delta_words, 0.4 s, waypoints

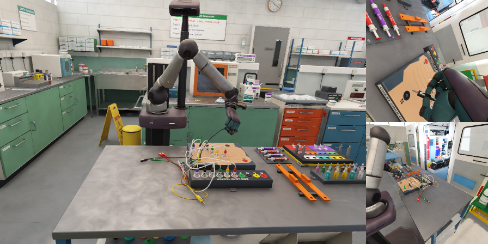R 261 400 1104, -36 92 -15, 34 -2 -94, 0, tips 18 35 106, 19 55 108, 6 45 62, -10 43 56, -22 42 50. Base. Camera 506, 1 30 95, 100 -5 0

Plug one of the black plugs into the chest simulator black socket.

R left 11 down 14 near 6 tipnear 8 cw 5 tipleft 23t502516491i502486490m500499501r500500500l501500500 B500500500
